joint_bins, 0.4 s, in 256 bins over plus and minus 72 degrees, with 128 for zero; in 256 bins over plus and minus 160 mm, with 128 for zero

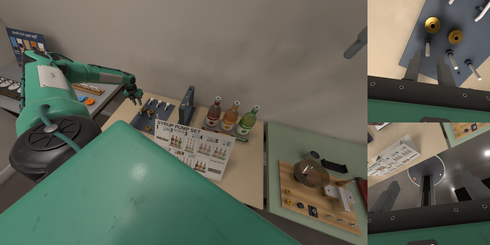R joints 137 33 -103 99 -50 98 -115, 486 -125 710, 0 0 -100, 0 -100 0, 110. L joints 77 78 -117 73 100 -51 24, 463 691 136, 1 -1 -100, 51 -86 1, 28. Torso joints 765. Base. Head 35 54. Camera 114 44 826, 47 33 -82, 57 -82 0

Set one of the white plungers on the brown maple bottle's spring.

128 128 128 128 128 128 128 255 123 124 123 125 132 137 127 65 129 128 128 128 128 128
